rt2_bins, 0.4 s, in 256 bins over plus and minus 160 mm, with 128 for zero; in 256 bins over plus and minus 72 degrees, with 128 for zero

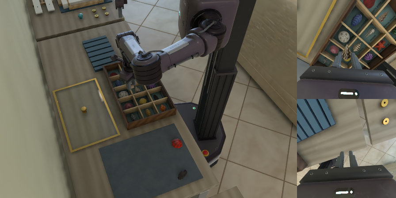R 410 -423 132, 0 0 -100, 0 -100 0, 16. L 383 117 104, 0 1 -100, -65 -76 0, 28. Base. Camera 403 1069 1198, -7 -62 -79, -99 10 0

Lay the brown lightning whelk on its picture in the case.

0 128 128 128 128 128 128 218 131 38 127 127 128 89 200 128 128 128
